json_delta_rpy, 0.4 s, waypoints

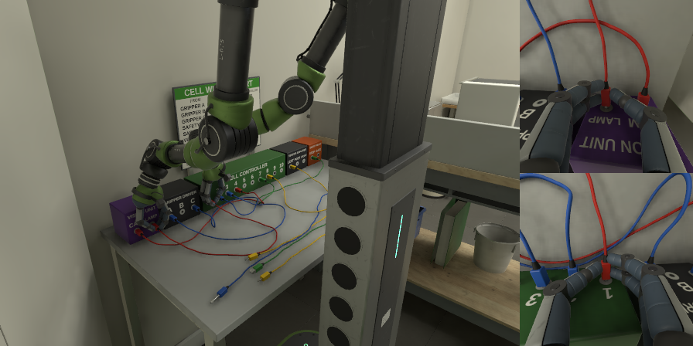R 472 25 846, 3 11 -99, -10 99 11, 5, tips 0 -13 143, 12 9 145, -12 10 146. L 473 252 847, 3 -11 -99, 10 99 -11, 7, tips 0 12 145, 12 -11 146, -12 -12 146. Base. Camera -412 681 1397, 65 -66 -38, -72 -70 -2

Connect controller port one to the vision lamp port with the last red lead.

{"right": {"position": {"x": 15.5, "y": 0.7, "z": 1.7}, "rotation": {"roll": 0.1, "pitch": -0.4, "yaw": -0.1}, "grip": 0.00, "thumb": {"thumb_x": 0.0, "thumb_y": 18.1, "thumb_z": -8.8}, "index": {"index_x": 0.0, "index_y": -13.6, "index_z": -6.1}, "middle": {"middle_x": 0.0, "middle_y": -16.0, "middle_z": -7.5}}, "left": {"position": {"x": 15.7, "y": -0.3, "z": 1.6}, "rotation": {"roll": 0.0, "pitch": -0.3, "yaw": 0.0}, "grip": 0.00, "thumb": {"thumb_x": 0.0, "thumb_y": -15.1, "thumb_z": -6.0}, "index": {"index_x": 0.0, "index_y": 11.5, "index_z": -5.0}, "middle": {"middle_x": 0.0, "middle_y": 10.5, "middle_z": -4.0}}, "base": {"forward": -0.3, "left": 0.0, "turn_left": 0.0}}
